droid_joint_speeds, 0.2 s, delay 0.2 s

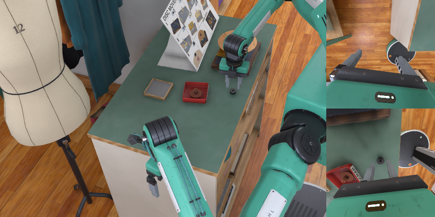R joints 97 36 -103 124 -90 80 -20, 445 -111 48, -1 -1 -100, -96 -27 1, 36. L joints -51 84 79 125 104 -115 33, 348 488 224, 0 0 -100, 0 -100 0, 110. Torso joints 608. Base. Camera -75 965 1209, 44 -52 -73, -82 -57 -9

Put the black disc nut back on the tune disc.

[-0.11, -0.02, -0.06, -0.02, -0.14, -0.06, 0.03, 0.67, 0.00, 0.00, 0.00, 0.00, 0.00, 0.00, 0.00, 0.00, 0.000, 0.000, 0.000, 0.00]
